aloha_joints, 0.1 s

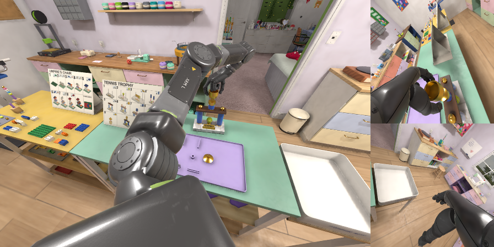R joints 97 50 -62 113 -107 100 -124, 458 -209 380, 0 0 -100, 100 0 0, 96, tips 15 -12 123, 21 106 124, 4 106 125, -13 107 122, -28 104 102. L joints 114 47 -136 40 101 -116 144, 432 590 261, 0 0 -100, 95 -31 0, 59, tips 15 -10 125, 24 -83 125, 7 -84 125, -10 -40 66, -21 -39 59. Torso joints 335. Base. Head 66 42. Camera 35 77 613, 29 67 -68, 91 -41 -2
[1.989, 0.814, -2.370, 0.704, 1.760, -2.018, 2.513, 0.61, 0.015, -0.010, 0.125, 0.024, -0.083, 0.125, 0.007, -0.084, 0.125, -0.010, -0.040, 0.066, -0.021, -0.039, 0.059, 1.688, 0.875, -1.077, 1.971, -1.865, 1.752, -2.157, 1.00, 0.015, -0.012, 0.123, 0.021, 0.106, 0.124, 0.004, 0.106, 0.125, -0.013, 0.107, 0.122, -0.028, 0.104, 0.102, 0.335, 0.000, 0.000, 0.000, 1.147, 0.738]

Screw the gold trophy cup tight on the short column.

[1.992, 0.800, -2.416, 0.680, 1.808, -2.010, 2.519, 0.61, 0.015, -0.010, 0.125, 0.024, -0.084, 0.125, 0.007, -0.084, 0.125, -0.010, -0.040, 0.066, -0.021, -0.039, 0.059, 1.685, 0.876, -1.077, 1.974, -1.865, 1.751, -2.156, 1.00, 0.015, -0.012, 0.123, 0.021, 0.106, 0.124, 0.004, 0.106, 0.125, -0.013, 0.107, 0.122, -0.028, 0.104, 0.102, 0.336, 0.000, 0.000, 0.000, 1.146, 0.738]
